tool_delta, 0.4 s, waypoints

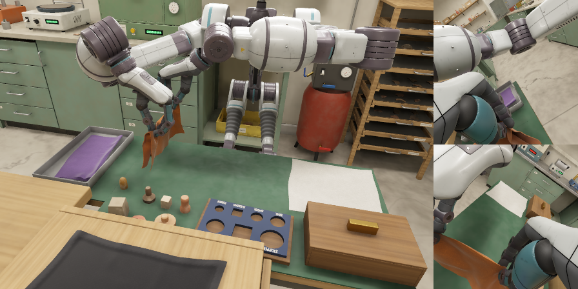R -159 409 741, -9 100 2, 97 9 -22, 0, tips 22 50 151, 30 69 154, 6 69 153. L -125 406 892, -13 99 2, 97 13 -22, 0, tips 11 -57 150, 30 -61 152, 5 -74 157. Camera 576, 1 53 85, 100 -3 0

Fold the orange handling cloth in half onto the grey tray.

R500497500t501511496i499491497m501497499 L499496500501500500500t512490497i499504498m502513494
